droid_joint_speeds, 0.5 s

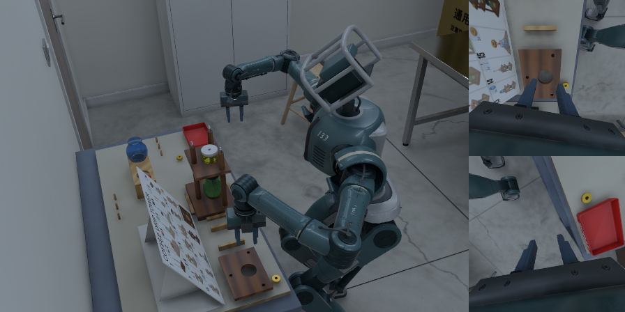R joints 103 77 -91 113 -82 99 -53, 385 -361 146, 0 0 -100, 100 1 0, 41. L joints 101 70 -86 112 -81 102 -46, 400 328 162, 0 0 -100, -100 -1 0, 39. Torso joints 307. Base. Camera 457 1316 1252, -3 -79 -61, -100 7 -5

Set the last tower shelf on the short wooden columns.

[0.00, 0.00, 0.00, 0.00, 0.00, 0.00, 0.01, 0.63, 0.00, 0.01, 0.00, 0.00, 0.00, 0.00, -0.01, 0.65, 0.000, 0.076, -0.104, 0.361]
